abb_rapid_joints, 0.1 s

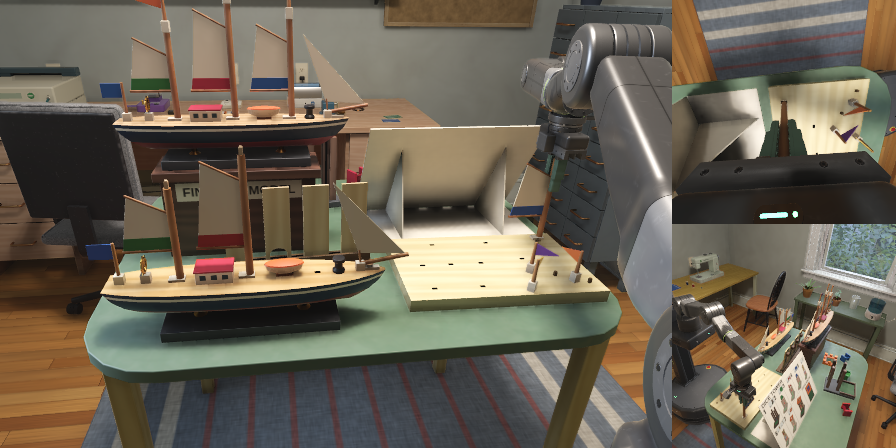R joints 21 79 13 -1 88 74, 737 -344 165, 0 0 -100, -100 9 0, 11. Torso joints 511. Base. Camera -97 303 524, 88 -18 -44, -19 -98 2
MoveAbsJ [21.4,79.3,13.2,-0.5,88.2,73.7], vmax, fine, tool0;
g_MoveTo 11.4;
Set_torso [510.9];
Set_base [0.0,0.0,0.0];

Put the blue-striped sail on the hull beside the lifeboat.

MoveAbsJ [21.4,78.6,11.9,-0.4,90.2,73.6], vmax, fine, tool0;
g_MoveTo 0.0;
Set_base [0.0,0.1,0.0];
